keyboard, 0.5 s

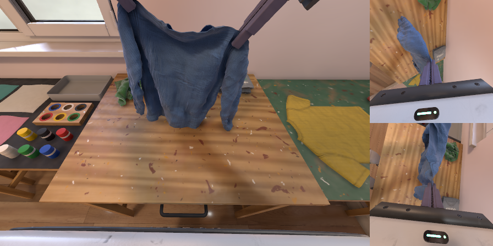R 135 129 377, -44 86 24, 2 -27 96, 2. L -124 56 391, 46 79 41, 1 -47 88, 3. Base. Camera 1306, 0 77 63, 100 0 0

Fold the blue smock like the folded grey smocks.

R> d3 r47 s4 i8 e6 l16 x2 L> a14 f2 s11 e2 l5 z2
